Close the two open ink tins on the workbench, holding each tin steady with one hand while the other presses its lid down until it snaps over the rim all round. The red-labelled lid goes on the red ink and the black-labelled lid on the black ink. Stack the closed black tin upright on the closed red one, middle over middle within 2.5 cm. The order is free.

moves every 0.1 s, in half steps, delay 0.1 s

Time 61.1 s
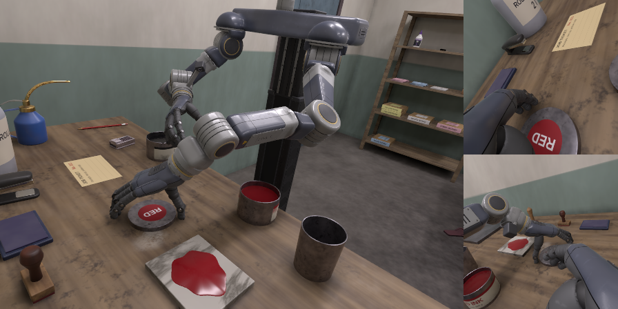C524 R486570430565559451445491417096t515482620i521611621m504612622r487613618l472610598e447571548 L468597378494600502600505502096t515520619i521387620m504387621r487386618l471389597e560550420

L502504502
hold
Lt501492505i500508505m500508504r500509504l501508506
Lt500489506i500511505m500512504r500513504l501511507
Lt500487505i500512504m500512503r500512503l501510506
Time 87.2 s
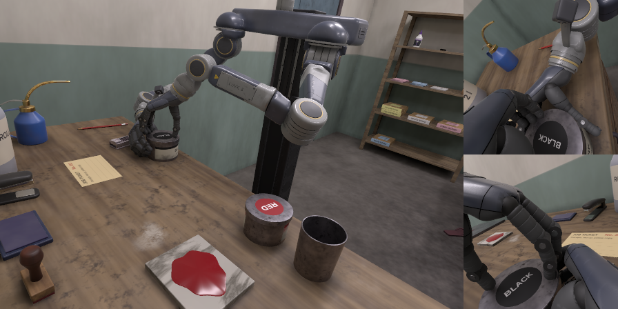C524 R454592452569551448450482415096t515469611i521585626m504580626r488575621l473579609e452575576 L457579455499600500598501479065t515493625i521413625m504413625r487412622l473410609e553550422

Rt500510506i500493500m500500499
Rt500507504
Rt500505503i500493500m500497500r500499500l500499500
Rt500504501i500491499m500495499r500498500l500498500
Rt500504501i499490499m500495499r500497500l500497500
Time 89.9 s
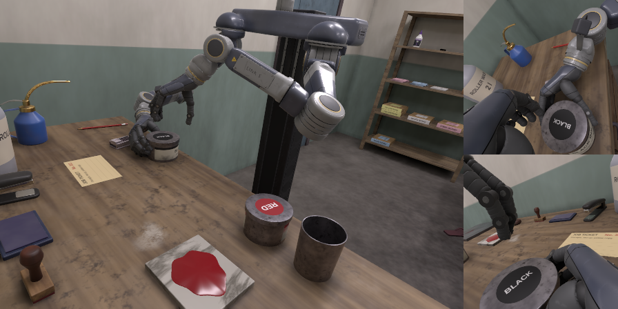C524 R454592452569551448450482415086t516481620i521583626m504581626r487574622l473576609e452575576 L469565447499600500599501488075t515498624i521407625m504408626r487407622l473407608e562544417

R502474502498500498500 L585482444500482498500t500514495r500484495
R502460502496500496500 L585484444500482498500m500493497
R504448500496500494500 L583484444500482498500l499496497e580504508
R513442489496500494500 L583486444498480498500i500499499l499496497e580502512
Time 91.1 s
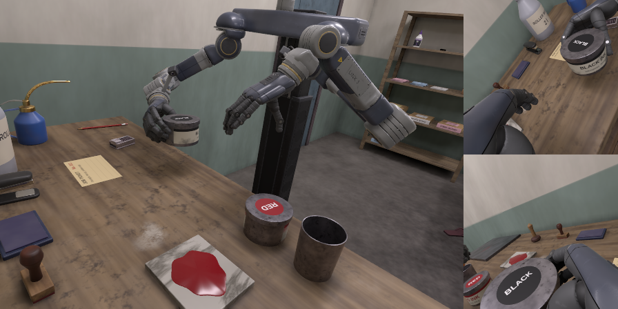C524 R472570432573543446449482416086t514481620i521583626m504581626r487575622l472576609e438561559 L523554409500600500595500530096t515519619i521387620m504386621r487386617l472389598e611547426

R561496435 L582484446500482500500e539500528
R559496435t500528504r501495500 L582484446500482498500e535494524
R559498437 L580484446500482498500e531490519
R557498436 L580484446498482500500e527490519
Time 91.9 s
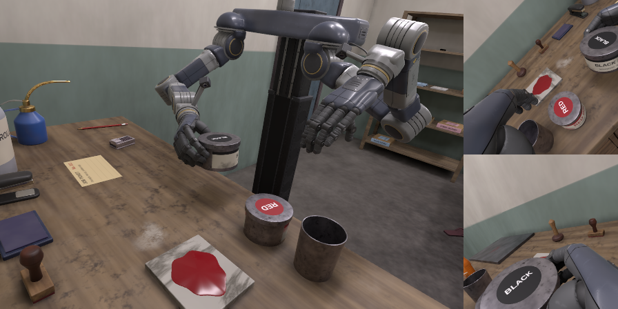C524 R499570402573543447449482416086t515482621i521584626m504581626r488575622l472576609e450565525 L559548384500600500583500556096t515519619i521387620m504386621r487386617l472388597e626545437

R555498440m500484497 L566486457498484500500
R544498450 L547490472498490498500e510482502
R534496461 L527492487498494498500
R517496477 L510494496
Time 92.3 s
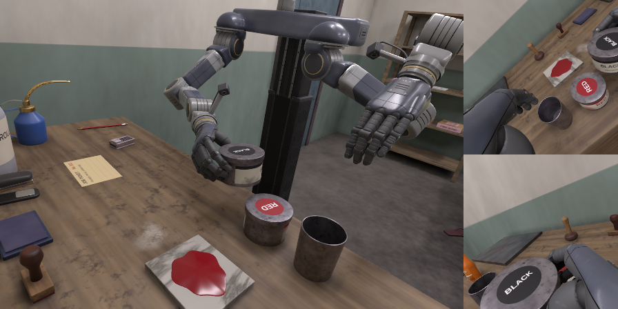C524 R512571389573543447449482416086t515482621i521584626m504582626r488576622l472576609e461563512 L573546374500600500576500565096t515519619i521387620m504386621r487386617l472388597e629542438

R506496492
R500496500 L498498504500500500500
hold
hold
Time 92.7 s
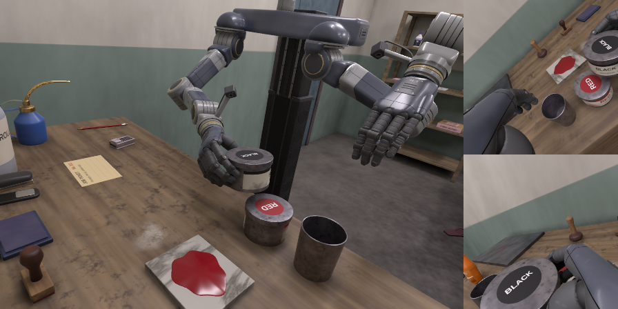C524 R515570385572543446449482416086t515482621i521584626m504582626r488576622l472576609e465562508 L575545373500600500575500566096t515519619i521387620m504386621r487386617l472388597e629541438

L500498504
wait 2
R498496506 L498496506
R498494508
L498498506
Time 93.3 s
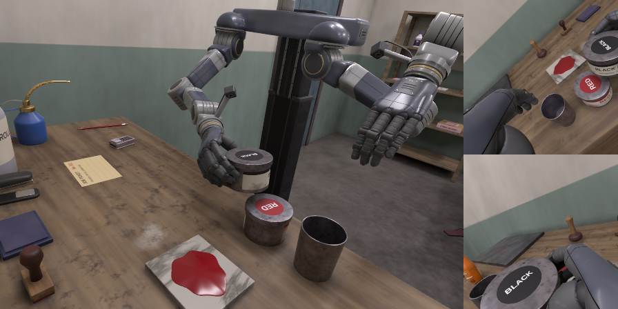C524 R514571385572543446449482416086t515482621i521584626m504582626r488576622l472576609e465562508 L575545373500600500575500566096t515519619i521387620m504386621r487386617l472388597e629541438

hold
L500498504
hold
R502496502
R506498498
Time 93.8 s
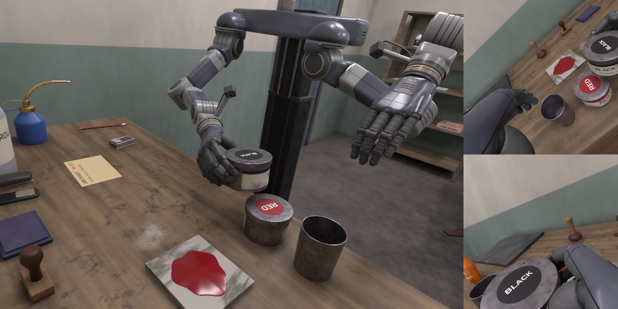C524 R514570385572543446449482416086t515482621i521584626m504582626r488576622l472576609e465562509 L574545373500600500575500566096t515519619i521387620m504386621r487386617l472388597e629541438

R517498489502500502500
R529498475504500504500
R538500466504500504500
R540502462506500504500e540460454
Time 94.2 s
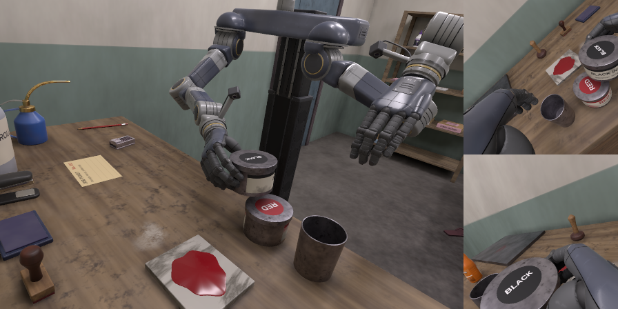C524 R517571382571545447449482416086t515482621i521584626m504582626r488576622l472576609e468560505 L574545373500600500575500566096t515519619i521387620m504386621r487386617l472388597e629541438

R538502466506500504500e540458456
R531500473504500504500e538464464
R521504483t499528504i499469494m501485497r500495500e531476475
R510504494500502502500e517486487
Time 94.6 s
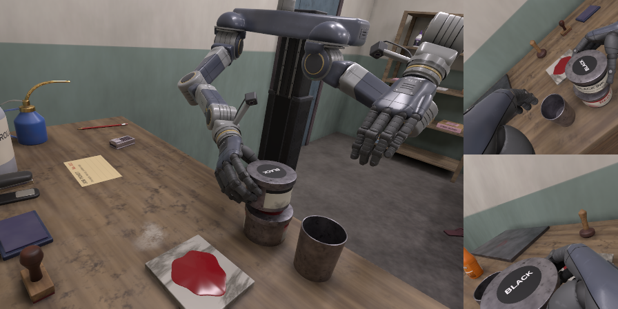C524 R526573373570550449450484415086t515482621i521584626m504582626r488576622l472576609e478551495 L574545373500600500575500566096t515519619i521387620m504386621r487386617l472388597e629541438

R502508502e508496494
R500508506
R500506506
R500502506
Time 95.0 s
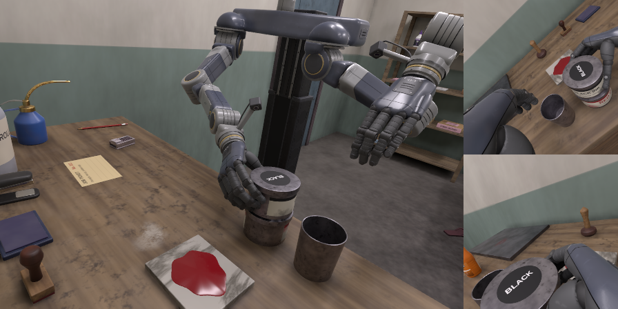C524 R527575372569551449449483415086t515482621i521584626m504582626r487576623l472576609e479551495 L574545373500600500575500566096t515519619i521387620m504386621r487386617l472388597e629541438

R500500506
hold
hold
Rt503523505i499476496m500488498r501496499
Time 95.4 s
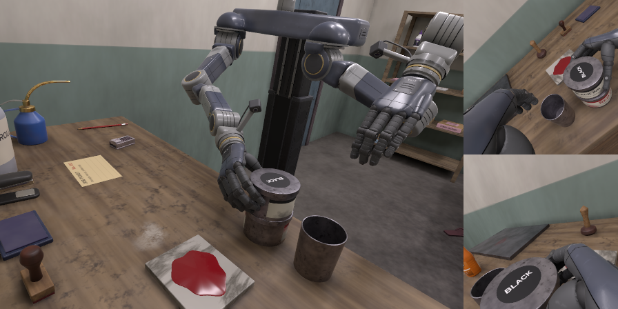C524 R527576372569551448449483415086t516482621i521584626m504582626r487576623l472576609e479551495 L574545373500600500575500566096t515519619i521387620m504386621r487386617l472388597e629541438

Rt499507502i500492500m500496500r500499500
R502496506t499499499i500501500m500501500r500501500l500501500
Rt499498499i500502500m500502500r500502500l500503500
Rt500497498i500503500m500503500r500503500l500504500
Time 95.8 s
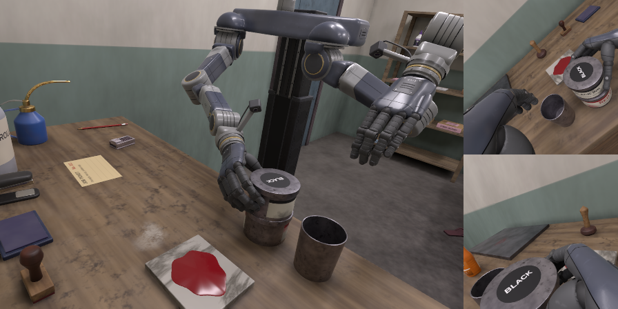C524 R527576372569551448449483415090t516480620i521586626m504584627r487577623l472577609e479551495 L574545373500600500575500566096t515519619i521387620m504386621r487386617l472388597e629541438

Rt500497497i500503500m500504499r500504500l500505500
Rt500494496i500517499m500519499r500517500l500516498
R500500506t500487491i500528492m500532492r500528497l500523493
R500500510t499487489i499525489m500532489r500539488l498530485
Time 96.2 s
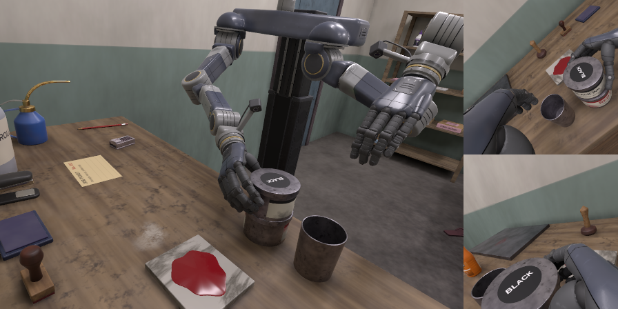C524 R527576372569551448449483415096t516473615i522606624m504603625r487595623l472594607e479551495 L574545373500600500575500566096t515519619i521387620m504386621r487386617l472388597e629541438

R497498516i499516490m500519490l500521487
R493496522t499496495i500511492l500513491
R487494527t500502501i500505496m500502498l500507494
R468488537t500503503
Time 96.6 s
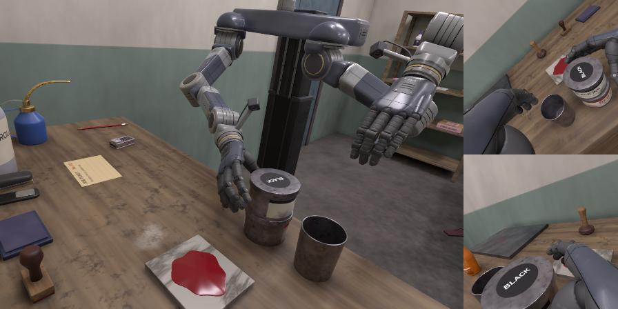C524 R526576375569551448449483415096t515464606i521622614m504622615r487622611l472616593e477554497 L574545373500600500575500566096t515519619i521387620m504386621r487386617l472388597e629541438

R450484546t500505505
R438482551t500505505
R433482555e434504545
R436482553
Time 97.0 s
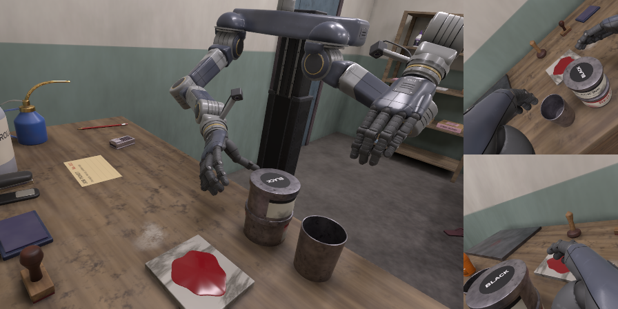C524 R514573384569550448449483416096t515470612i521622614m504623615r487623611l471619590e467560505 L574545373500600500575500566096t515519619i521387620m504386621r487386617l472388597e629541438

R444486548
R464490534
R481494519
R494496508
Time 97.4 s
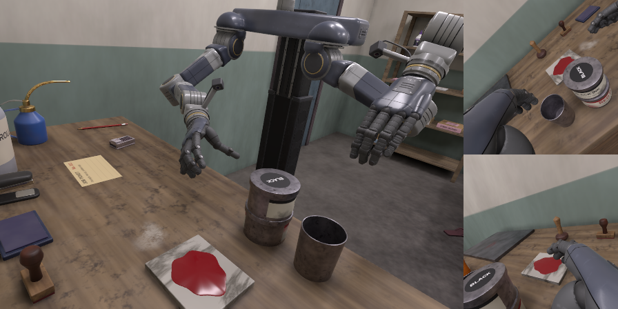C524 R504570392569550448449483416096t515471613i521622614m504623615r487623611l471619590e456561514 L574545373500600500575500566096t515519619i521387620m504386621r487386617l472388597e629541438

hold
hold
R500498504
hold
hold
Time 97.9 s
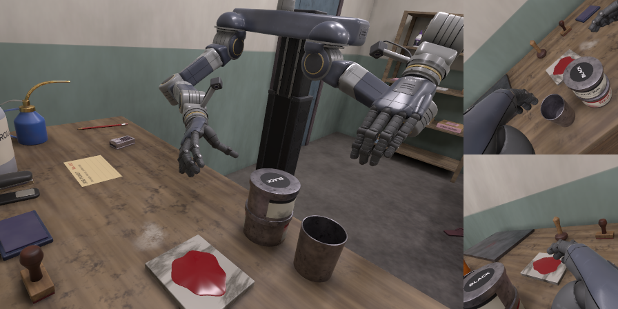C524 R503570393569550449449483415096t515471613i521622614m504623615r487623611l471619590e455560515 L574545373500600500575500566096t515519619i521387620m504386621r487386617l472388597e629541438

hold
hold
hold
hold
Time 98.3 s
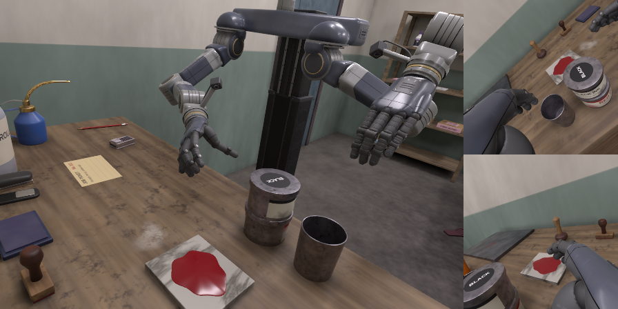C524 R503570393569550449449483415096t515471613i521622614m504623615r487623611l471619590e455560515 L574545373500600500575500566096t515519619i521387620m504386621r487386617l472388597e629541438

hold
hold
hold
hold
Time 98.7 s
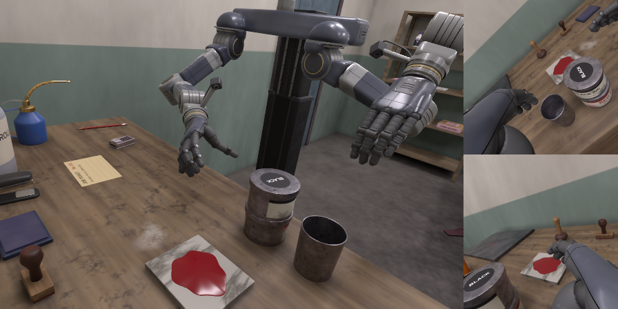C524 R503570393569550449449483415096t515471613i521622614m504623615r487623611l471619590e455560515 L574545373500600500575500566096t515519619i521387620m504386621r487386617l472388597e629541438

done
